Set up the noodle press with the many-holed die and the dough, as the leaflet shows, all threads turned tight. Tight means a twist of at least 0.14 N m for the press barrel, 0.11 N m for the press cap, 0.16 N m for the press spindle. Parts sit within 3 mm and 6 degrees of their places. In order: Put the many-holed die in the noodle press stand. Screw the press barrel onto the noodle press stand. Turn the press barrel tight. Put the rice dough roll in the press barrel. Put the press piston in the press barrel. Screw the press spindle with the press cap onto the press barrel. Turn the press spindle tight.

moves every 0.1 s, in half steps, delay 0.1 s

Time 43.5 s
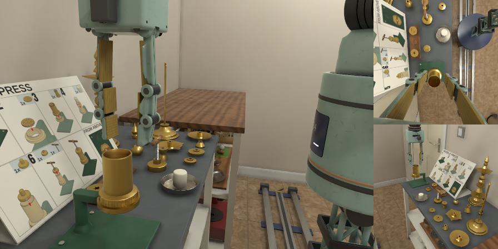C515 R477534362499600500594501466060e527344384

R548540599501440498500
R549546597501438498500
R547554593503438500500
R545560589504438498500
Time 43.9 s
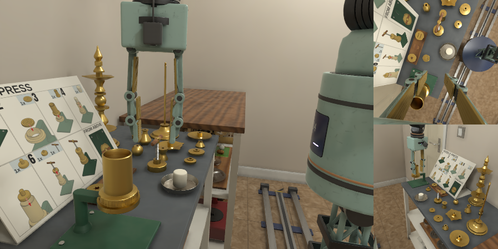C515 R487541382499600498600501508060e522344395

R541566581504442498500
R536568575503450500500
R529564557503460500500
R521558539501470498500
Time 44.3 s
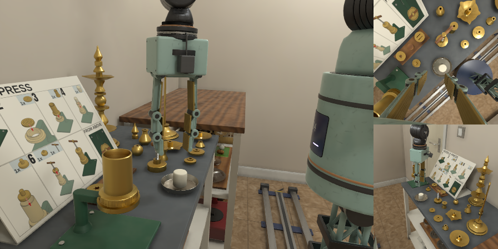C515 R496555400499600500588501548060e510353403

R509546522501480498500
R502534511501490498500
R500518503
hold
